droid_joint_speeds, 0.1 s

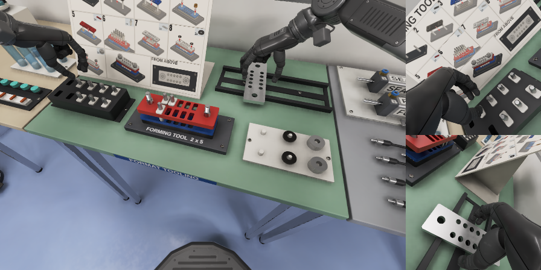R joints 107 37 -96 65 124 -66 -51, 627 -173 42, 0 0 -100, 28 96 0, 72, tips 15 3 124, 24 90 125, 6 90 125, -10 40 66, -22 39 60. L joints 106 66 -83 91 97 -62 -6, 583 331 93, 6 -4 -100, -86 51 -7, 18, tips 15 -31 125, 24 -64 125, 7 -63 125, -10 -40 66, -21 -39 59. Torso joints 176. Camera 161 1 395, 58 0 -82, 0 -100 0

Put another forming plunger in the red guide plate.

[0.00, 0.00, 0.00, 0.00, 0.00, 0.00, 0.00, 0.25, 0.000, 0.000, 0.000, 0.000, 0.000, 0.000, 0.000, 0.000, 0.000, 0.000, 0.000, 0.000, 0.000, 0.000, 0.000, -0.17, -0.01, -0.01, -0.14, 0.04, 0.10, -0.22, 0.82, 0.000, 0.000, 0.000, 0.000, 0.000, 0.000, 0.000, 0.000, 0.000, 0.000, 0.000, 0.000, 0.000, 0.000, 0.000, 0.000]
